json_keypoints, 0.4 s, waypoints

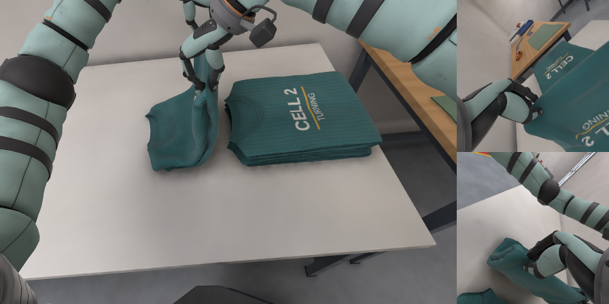R 483 181 1018, -1 0 -100, -19 98 0, 3, tips 11 29 104, 18 44 105, 5 46 105. L 651 249 1018, 0 0 -100, -51 86 0, 2, tips 15 -34 103, 21 -48 105, 3 -49 105. Base. Head 18 42. Camera 191 28 1268, 53 23 -81, 30 -95 -7
{"right": {"points": [483.6, 180.8, 1138.4, 485.0, 169.7, 1018.4, 480.7, 192.5, 1018.5], "thumb": [11.5, 29.1, 103.7], "index": [17.6, 44.0, 104.8], "middle": [5.0, 45.7, 104.7]}, "left": {"points": [650.7, 248.7, 1137.8, 645.3, 258.3, 1017.8, 656.4, 239.7, 1017.8], "thumb": [15.1, -34.0, 103.3], "index": [20.7, -47.7, 105.2], "middle": [2.9, -48.7, 105.2]}, "base": [0.0, 0.0, 0.000], "head": [0.315, 0.733]}

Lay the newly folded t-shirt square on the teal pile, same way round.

{"right": {"points": [482.9, 180.4, 1138.8, 484.1, 170.9, 1018.8, 480.4, 190.6, 1018.9], "thumb": [16.4, 57.2, 90.4], "index": [16.1, 26.3, 95.7], "middle": [4.5, 36.2, 99.7]}, "left": {"points": [650.4, 248.5, 1138.3, 645.4, 257.5, 1018.3, 655.8, 240.1, 1018.3], "thumb": [16.9, -59.2, 90.1], "index": [16.2, -30.2, 96.9], "middle": [3.4, -39.5, 99.9]}, "base": [32.6, -86.3, 0.002]}
